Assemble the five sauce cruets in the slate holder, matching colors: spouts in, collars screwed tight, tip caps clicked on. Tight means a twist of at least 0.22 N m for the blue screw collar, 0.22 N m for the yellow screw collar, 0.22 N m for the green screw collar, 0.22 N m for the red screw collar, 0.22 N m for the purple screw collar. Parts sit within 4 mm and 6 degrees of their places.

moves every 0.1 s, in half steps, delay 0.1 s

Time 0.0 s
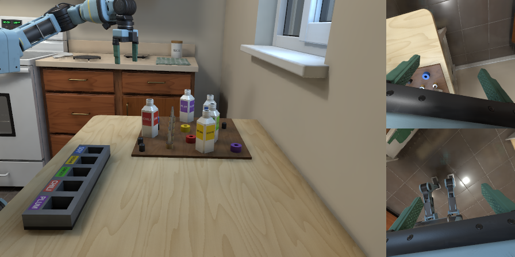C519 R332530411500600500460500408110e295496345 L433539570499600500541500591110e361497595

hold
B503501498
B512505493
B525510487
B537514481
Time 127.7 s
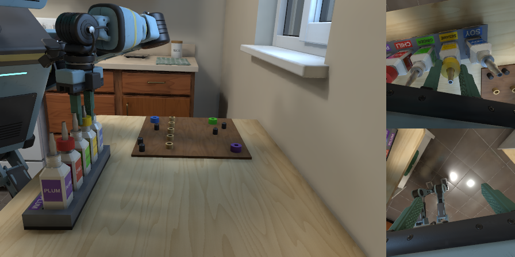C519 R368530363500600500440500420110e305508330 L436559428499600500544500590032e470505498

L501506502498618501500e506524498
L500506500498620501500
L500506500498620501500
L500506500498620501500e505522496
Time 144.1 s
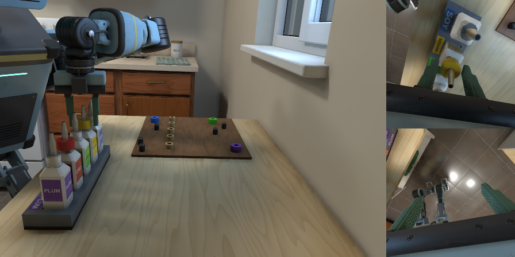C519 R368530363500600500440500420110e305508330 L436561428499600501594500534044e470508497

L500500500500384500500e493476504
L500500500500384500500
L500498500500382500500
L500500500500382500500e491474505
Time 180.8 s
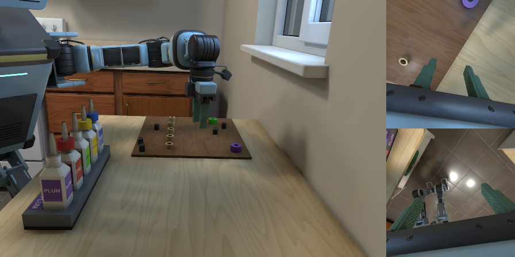C519 R368530363500600500440500420110e305509330 L511570462499600501536501407052e473525528

L604542523500442497500
L595542521500446497500
L575538516500456497500
L550534511502470499500
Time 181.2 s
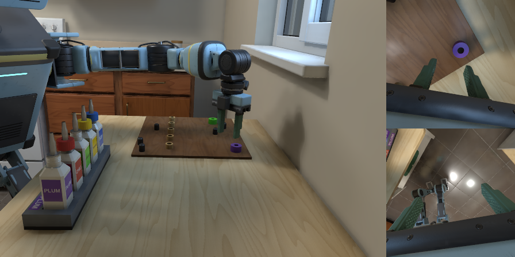C519 R368530363500600500440500420110e305509330 L533579468499600501571501430052e474528518

L527522504502484499500
hold
L500500497499500498500
L499500498
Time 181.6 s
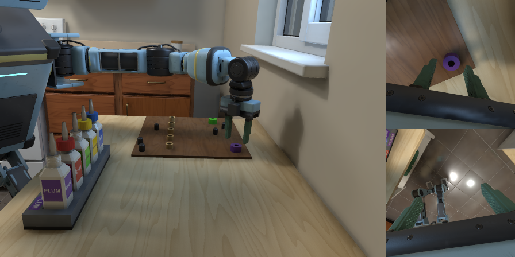C519 R368530363500600500440500420110e305509330 L538583468499600501578501438052e475530511

hold
hold
hold
L502510499
L503522497
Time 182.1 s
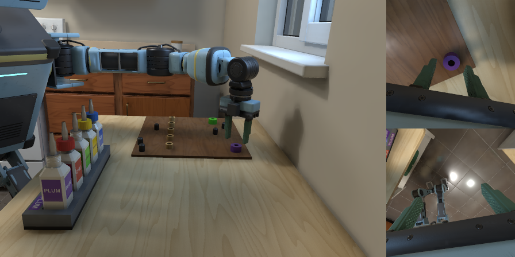C519 R368530363500600500440500420110e305509330 L538583468499600501578501438052e475530512

L503532497
L500536500
L500524500
L500508500
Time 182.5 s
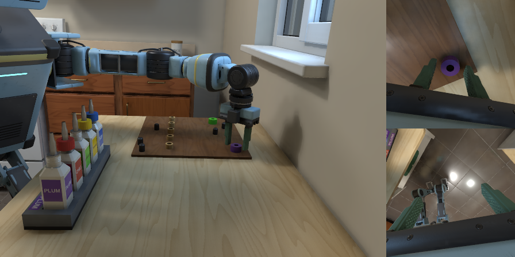C519 R368530363500600500440500420110e305509330 L538588468499600501578501438052e475533511

hold
L500500500500500500467
hold
hold
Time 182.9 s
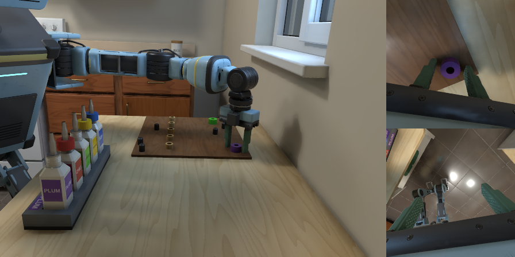C519 R368530363500600500440500420110e305509330 L538590468499600501578501438050e475533511

hold
hold
hold
L492482494500490500500
L482464484500478500500
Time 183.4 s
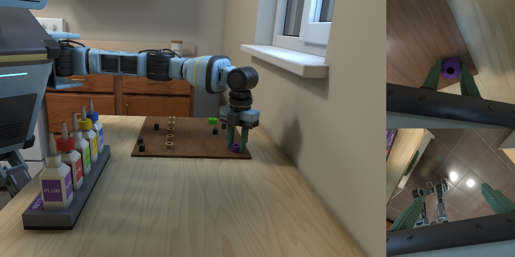C519 R368530363500600500440500420110e305509330 L538590468499600501578501438033e475533511

L458454462500458500500
L436456441500438500500e500476510
L423458429500430500500e500476503
L418460425498426501500e501482494
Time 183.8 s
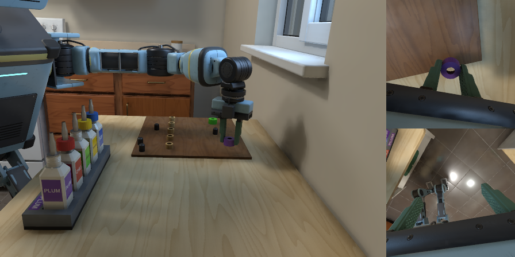C519 R368530363500600500440500420110e305509330 L530581460500600501593500464033e475529514

L415464422500424503500e499484483
L414462421500422503500e498480473
L411460418498420501500e499480462
L411460418498420501500e497478456
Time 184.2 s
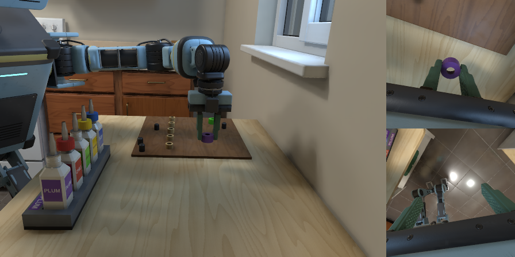C519 R368530363500600500440500420110e305509330 L511573444500600501598500520033e475525510

L411462420501422502500
L412460422501420502500
L414462421498420501500
Re500502500 L414460421498420501500e483472436
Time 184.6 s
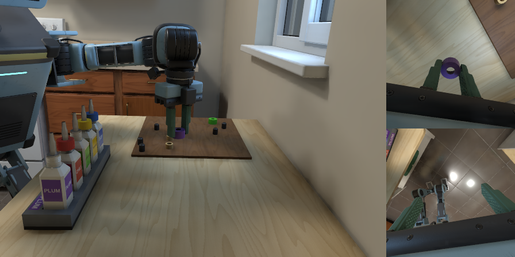C519 R368530363500600500440500420110e305509330 L492564426499600501570500572033e473521500

L413460419500422500500e478468430
L413460419500422500500e473470426
L413460419498420501500e467468426
L412464422498420501500e462468425
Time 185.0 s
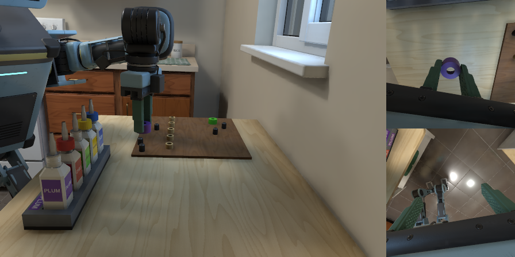C519 R368530363500600500440500420110e305508330 L473555409500600500518500598033e469514484

L414460421500420500500e452468420
L414462421500422500500e445470421
L414466423500424500500e439472423
L419470427500426500500e433472428
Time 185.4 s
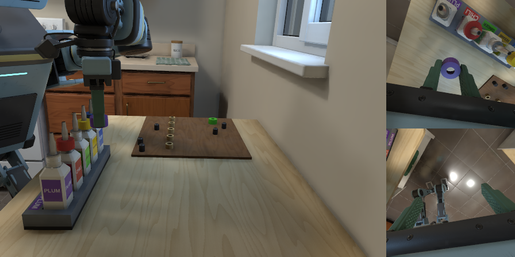C519 R368530363500600500440500420110e305509330 L456548394499600500466499594033e458507467

L437488443498440501500e448486447
L460510463497460500500
L482516481499478498500
hold
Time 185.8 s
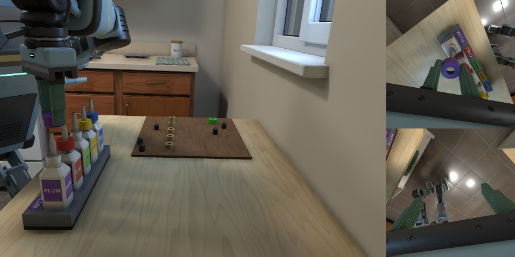C519 R367530363500600500440500420110e305509330 L440544379499600500424500565033e447504455

hold
hold
L500512500
L500528500
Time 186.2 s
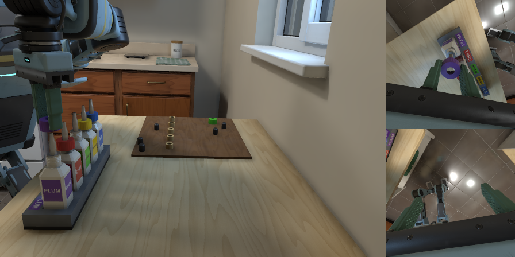C519 R368530363500600500440500420110e305509330 L439545379500600500422500563033e447505454

L500540500
L501544502
L501542502
L500536500
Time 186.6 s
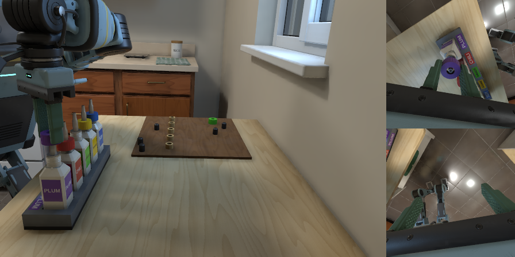C519 R368530363500600500440500420110e305509330 L439553379500600500422500563033e449509454

L499526498
L500520500
L500512500
hold
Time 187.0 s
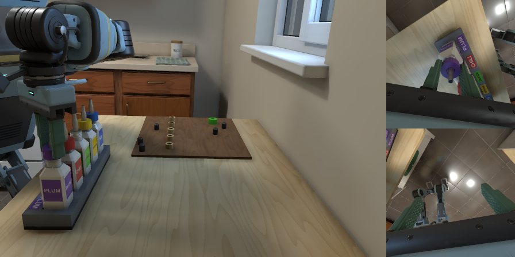C519 R368530363500600500440500420110e305509330 L439559379500600500422500563033e450512455

hold
L502504499500548500500
L500506500500596500500e502506499
L501506502500616500500
